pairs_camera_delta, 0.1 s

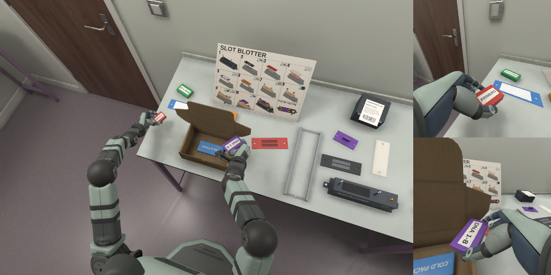R 117 38 1120, -30 -18 94, 82 -56 15, 52, tips 13 -4 105, 13 83 105, 5 38 53, -9 36 47. L -231 -93 1286, 75 -9 66, 46 79 -41, 25, tips 12 -12 104, 12 -63 105, 5 -38 53, -9 -36 46. Base. Camera 1184, -11 -40 -91

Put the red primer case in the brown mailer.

R: position x=-45 y=-9 z=+22 rotation rx=-1.9 ry=-0.1 rz=-2.5 grip=-15 thumb thumb_x=+1 thumb_y=+23 thumb_z=+1 index index_x=+0 index_y=-22 index_z=+1 middle middle_x=+0 middle_y=+0 middle_z=+0 ring ring_x=+0 ring_y=+0 ring_z=+0 | L: position x=+0 y=+0 z=+0 grip=-15 thumb thumb_x=+0 thumb_y=-9 thumb_z=-1 index index_x=+1 index_y=+9 index_z=-2 middle middle_x=+0 middle_y=+0 middle_z=+0 ring ring_x=+0 ring_y=+0 ring_z=+0 | base forward=+0 left=+0 turn_left=+0.0
